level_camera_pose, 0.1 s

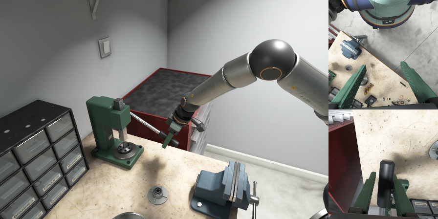R 12 540 603, -35 93 15, -39 1 -92, 34. L 348 103 155, 0 100 0, 38 1 -93, 80. Camera 643, 0 53 85, 100 0 0
R503635401465593515461501408034 L587526289500600500538501407080

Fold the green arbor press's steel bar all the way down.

R502636401465593515461501408038 L587526289500600500538500407080
